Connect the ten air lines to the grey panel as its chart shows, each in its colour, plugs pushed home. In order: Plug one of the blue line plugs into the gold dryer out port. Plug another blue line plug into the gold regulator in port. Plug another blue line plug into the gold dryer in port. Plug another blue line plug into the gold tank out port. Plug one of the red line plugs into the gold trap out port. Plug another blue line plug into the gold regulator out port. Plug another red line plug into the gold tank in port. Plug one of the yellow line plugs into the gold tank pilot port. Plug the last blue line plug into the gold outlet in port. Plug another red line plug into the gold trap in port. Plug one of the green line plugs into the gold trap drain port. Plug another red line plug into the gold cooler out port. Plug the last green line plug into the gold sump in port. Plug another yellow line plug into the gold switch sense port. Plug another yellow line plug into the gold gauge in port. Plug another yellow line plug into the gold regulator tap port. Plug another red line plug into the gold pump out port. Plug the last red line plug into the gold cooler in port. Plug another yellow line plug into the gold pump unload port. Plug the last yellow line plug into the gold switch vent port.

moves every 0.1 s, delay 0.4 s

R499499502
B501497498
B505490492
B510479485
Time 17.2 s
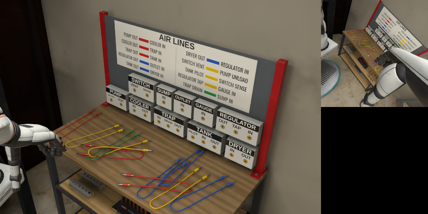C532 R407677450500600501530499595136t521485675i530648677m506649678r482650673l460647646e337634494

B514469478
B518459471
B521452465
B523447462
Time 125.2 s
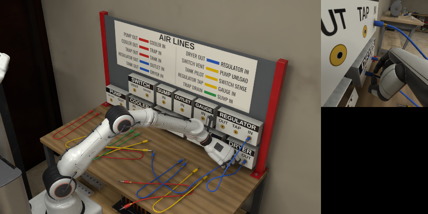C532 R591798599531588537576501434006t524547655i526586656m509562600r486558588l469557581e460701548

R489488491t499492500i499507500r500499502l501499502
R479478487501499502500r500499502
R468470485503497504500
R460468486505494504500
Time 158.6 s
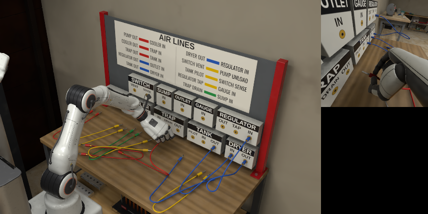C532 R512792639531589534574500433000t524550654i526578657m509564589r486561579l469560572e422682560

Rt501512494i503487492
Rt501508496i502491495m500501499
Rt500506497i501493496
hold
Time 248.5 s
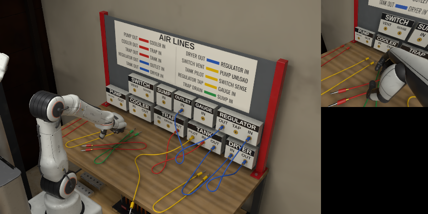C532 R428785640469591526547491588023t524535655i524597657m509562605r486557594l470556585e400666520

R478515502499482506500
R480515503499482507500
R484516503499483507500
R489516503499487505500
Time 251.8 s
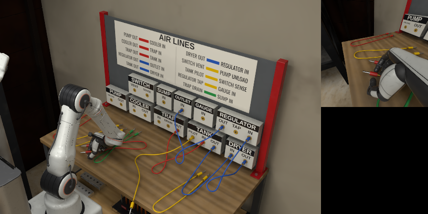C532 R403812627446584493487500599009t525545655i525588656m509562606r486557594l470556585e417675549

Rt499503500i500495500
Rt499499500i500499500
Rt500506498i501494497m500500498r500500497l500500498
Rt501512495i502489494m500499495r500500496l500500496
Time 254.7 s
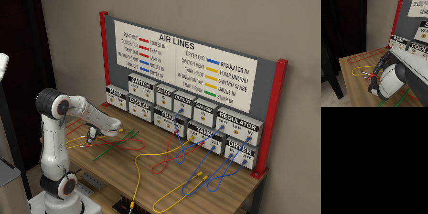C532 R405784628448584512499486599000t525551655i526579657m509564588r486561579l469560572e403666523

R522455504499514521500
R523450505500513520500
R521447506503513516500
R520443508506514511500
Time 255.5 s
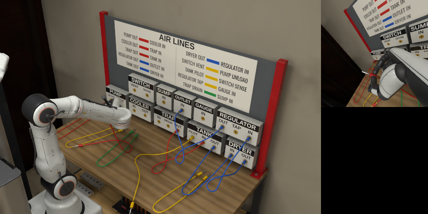C532 R423739634422543545550501586000t525551654i527579656m509564589r486562579l469560572e394666511

R508438508514519493500
R507439508512518493500
R507439509510518493500
R507438509508518494500
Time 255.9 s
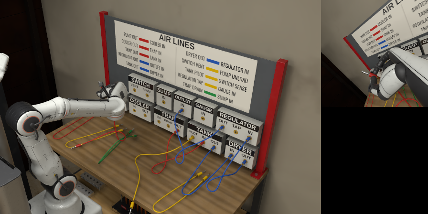C532 R430715639432534565567491574000t525551654i527579657m509564589r486562579l469560572e383669500

R505442508504515497500
R504445506502513498500
R504455505501511498500
R503469503500507499500
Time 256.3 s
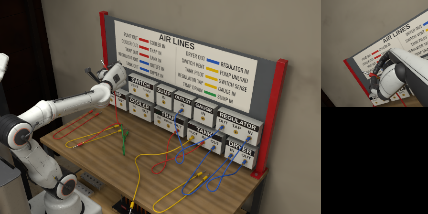C532 R435688644456526586582472550000t525551654i527579657m509564589r486562579l469560572e378673487

R504476501500505500500
R504478499499504500500
R503479500499503500500
R503479500499503501500
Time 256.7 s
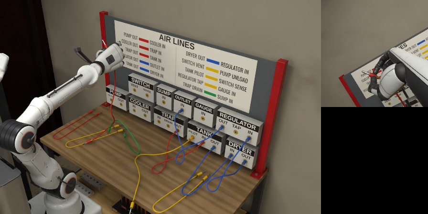C532 R438664648476522595589465531000t525551654i527579657m509564589r486562579l469560572e383673483

R504474500499504501500
R505458497498507501500t500513494i502487492
R505447493497509503500t500514494i502486492
R503454485497508503500t501514494
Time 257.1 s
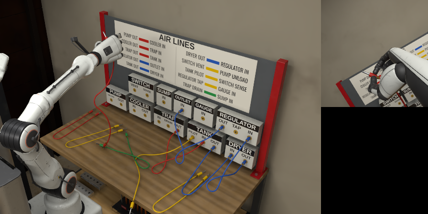C532 R439653649484524596591466524000t525551654i527579656m509564589r486562579l469560572e386673484

R502471482497505503500
R502486487
R501496495500501500500
R501500500
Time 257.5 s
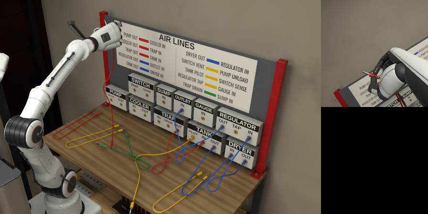C532 R441636648492526596594469517000t525551654i526579656m509564589r486562579l469560572e389671487

Rt500510496i502490494m500500499
Rt500506498i502493496
hold
Ri501493496
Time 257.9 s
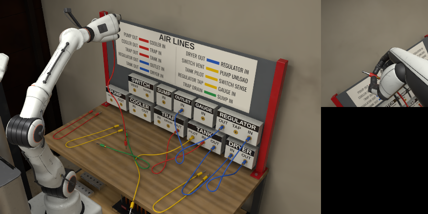C532 R442629643495529596595472513000t525551655i526579657m509564589r486562579l469560572e390671487

hold
hold
hold
hold
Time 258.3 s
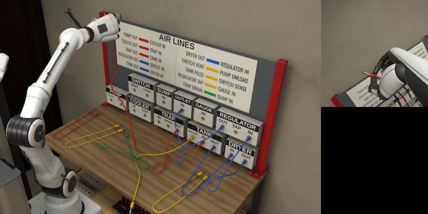C532 R442629643496529596595472513000t525550655i527579657m509564588r486562579l469560572e390671487

hold
hold
hold
hold
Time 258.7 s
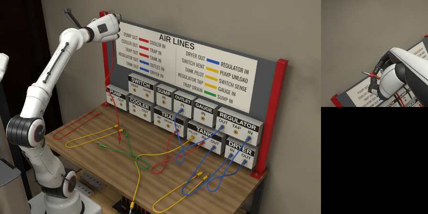C532 R442629643496529596595472513000t525550655i526579657m509564588r486562579l469560572e390671487

hold
R493500505499498500500
R485500512499496500500
R475501520499494500500
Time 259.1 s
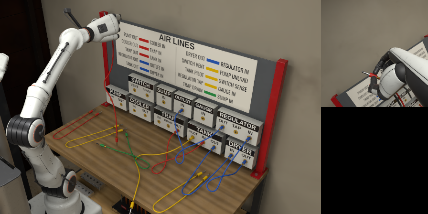C532 R442629643496529596595472513000t525550655i526579657m509564588r486562579l469560572e390671487

R467501525499492501500t501508496i502492495m500500501
R463502528499491501500t501509496i502490494
R461503530499491502500t501511495i502489493
R458503532499491503500t501512495i503488493
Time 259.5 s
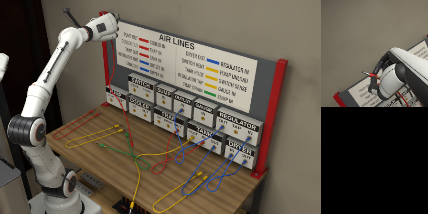C532 R440629645494530595595472515000t525550655i526579657m509564588r486562579l469560572e391670488

R457504533499491503500t501514494i503486492
R455506535498491504500i503486491
R454508536498492504500
R453512538498493504500
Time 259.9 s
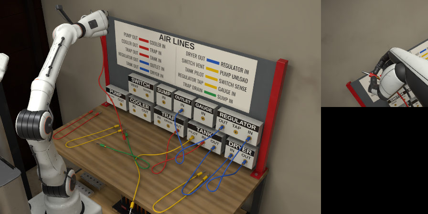C532 R422630658481531593593474527000t525550655i526579656m509564589r486562579l469560572e396668495

R455518537497494505500
R463529534494496505500
R475541527492498504500
R497550512491502504500
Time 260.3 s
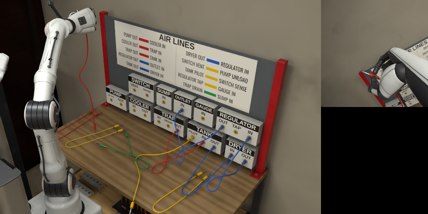C532 R401633673469533589590480539000t525551655i528579657m509564589r486562579l469560572e398666508

R518554498491506504500
R531553487491509504500
R535551484490510503500
R536549482490511503500
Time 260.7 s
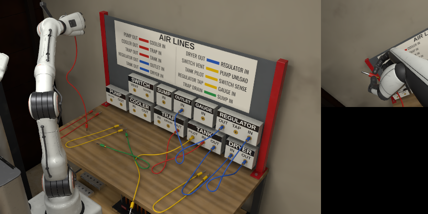C532 R384646688463539584589490544000t525551655i528579657m509564589r486562579l469560572e397666522

R537548481490512503500
R538547481490513503500
R539547481490513503500
R539547481491514502500
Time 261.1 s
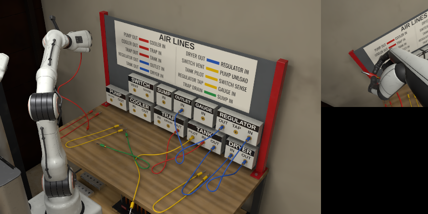C532 R394668686469547583593499536000t525551655i528579657m509564589r486562579l469560572e397666518

R539547480491514502500
R538546481491514502500
R538548481491515502500
R536548483491515501500
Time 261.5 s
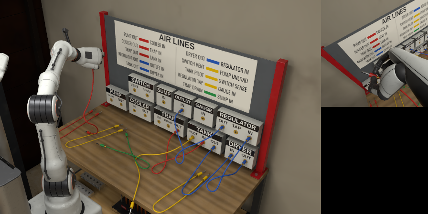C532 R412692677482557580598509516000t525551655i528579657m509564589r486562579l469560572e398666514

R536550484490514501500
R536551485490514501500
R536551486490514500500t502514493i501485491
R534551487490514500500
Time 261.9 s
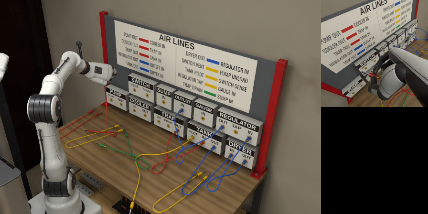C532 R428711670494565576599513497000t525551655i528579657m509564589r486562579l469560572e398666515

R534552489490514500500
R534553490490514500500
R534552492491513499500
R533551495492512499500
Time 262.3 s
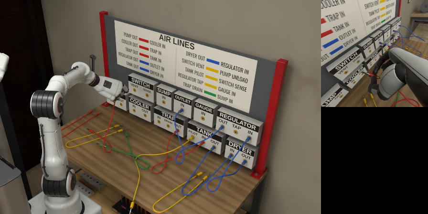C532 R444733662507575566596513475000t525551655i528579657m509564589r486562579l469560572e399666524

R532549498492511499500
R531547500493510499500
R530544504495509499500
R529539508496508499500
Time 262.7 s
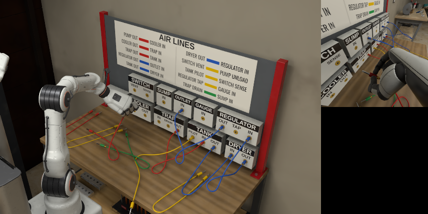C532 R461760657520584550588508453000t525551655i526579656m509564589r486562579l469560572e402670540

R528535513498507499500
R526529519500505499500
R525523523501504498500
R519514521502503498500
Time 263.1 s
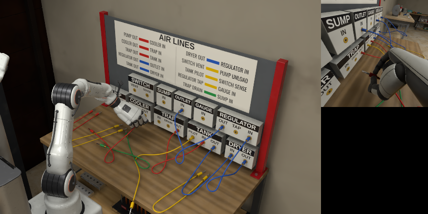C532 R473779656526588539581502441000t525551655i526578656m509564589r486562579l469560572e408678559

R513507516503501499500
R507501508
hold
Rt501512495i502488493
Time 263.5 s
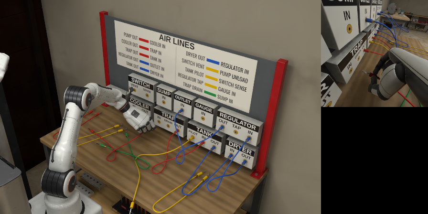C532 R486794663530589533575499433000t525551655i526578656m509564589r486562579l469560572e415690574

Rt501508497i502492495m500500499
Rt500506498i501493496
R500499499
R502500500500499500500i501493496
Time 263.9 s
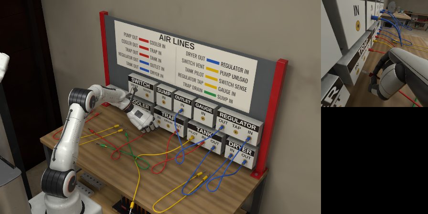C532 R491797669532588535573500432000t525551655i526578656m509564589r486562579l469560572e417695578

R505501502499496501500
R507501503498493502500
R507500503498492502500t501507497m500500501
R506499504498493502500
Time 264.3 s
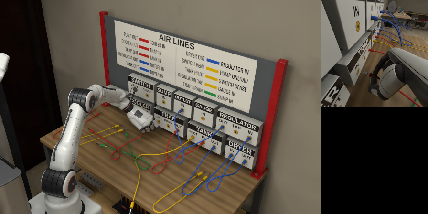C532 R491797669532588535574500432000t525550655i526578656m509564588r486562579l469560572e416694578

R505499504t500506497
R504499503500499500500
hold
hold
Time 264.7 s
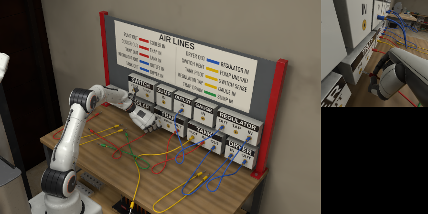C532 R493798671528589535578500438000t525550655i526579656m509564588r486562579l469560572e418695577

hold
R499495502
R499492505
R502494506
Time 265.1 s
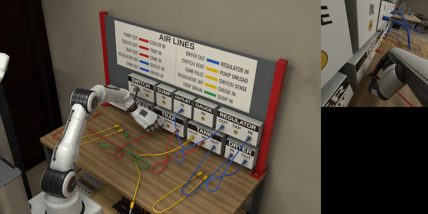C532 R494798672525590535581500441000t525550655i526578656m509564589r486562579l469560572e419695578

R504499504t500508497i502491495
R504501503t501509496i502490494
R503502502t503511495i503488493
Rt504512495i503487493
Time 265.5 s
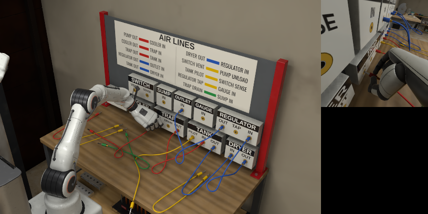C532 R494797673525590535581500441000t525550655i526579656m509564589r486562579l469560572e419696578

Rt504514494i503486492
Ri502485491
hold
hold
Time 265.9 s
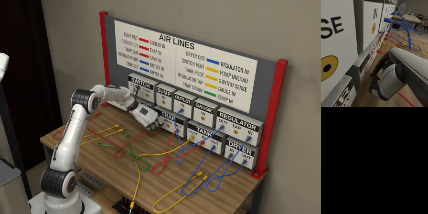C532 R495797675525590535581500441000t523550655i526579656m509564589r486562579l469560572e419697579

Rt504517493i502483490
Rt505519491i503481488
R502498504
R504497505
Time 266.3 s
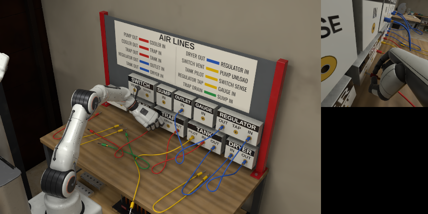C532 R495797674525590535581500441000t523550654i527579656m509564589r486562579l469560572e420697579

R506498508
R508499510t505520490i504482489
R507499510
R507499509
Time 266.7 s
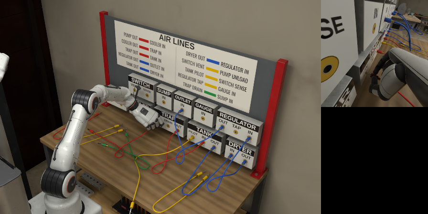C532 R495797675525590535581500441000t523550655i526579656m509564589r486562579l469560572e420697579

R508500510
R508501511
R507502509
hold
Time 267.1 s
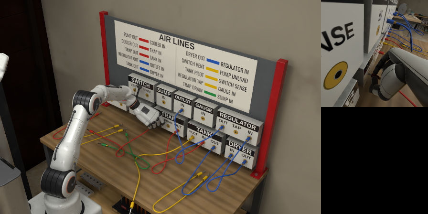C532 R497796677525590535581500441000t522551654i526579656m509564589r486562579l469560572e420699580

hold
hold
R502501502t503510496i502490495
R501500500t499500500i500499500l500500501
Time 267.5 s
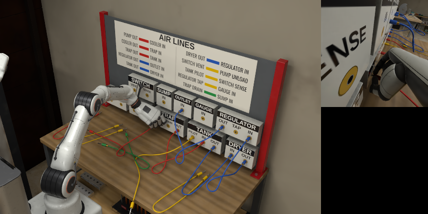C532 R499796679525590535581500441000t521551653i526580657m509564589r486562579l469560572e421701582

Rt500499500i500501500l500500501
R501500500t500498500i500502500l501500500
Rt501498500i500502500l501500500
Rt500497500i499503500
Rt502493501i499509500m500499506r500497504l501497503
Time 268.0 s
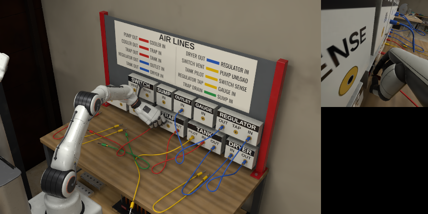C532 R499796679526590535581500441000t520551653i526580657m509564589r486562579l468560572e421701582

Rt503495501i499510501m500499508r500498504l500498503
R499500496501501500500t503498501i499509501m500500508r500497509l500499506
R495500492502504499500i499505501m500500508r500499505l501499504
R492501489502505498500i500501500m500499507l502497505
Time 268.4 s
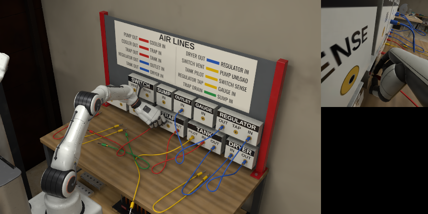C532 R499796680525590535581500441004t521548653i526582656m509564589r486561579l469560572e421701582

R491502488502505498500i500497500m500499506r500500503l501498505
R492502489502505498500l501499505
R492501489i500497500r500500503l500500503
R494501491r500500503l500500502
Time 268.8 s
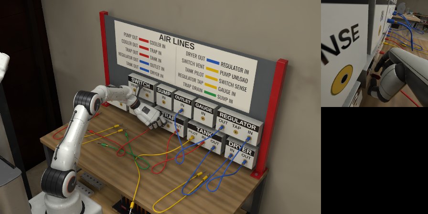C532 R498797678528589536579500438012t524544655i524593657m509563601r486558587l469557578e421700581

hold
R500499498r500499502l501500501
hold
hold
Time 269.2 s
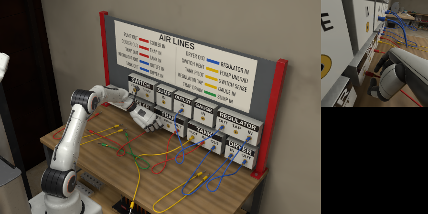C532 R494798673532588536576500434010t524544655i525590657m509562605r486558591l469555584e418698580

Rt500504500i500495500
Ri501495500
Rt500504500i501494500
Rt500503500i501494500
Ri500495500
Rt500503500i500494500
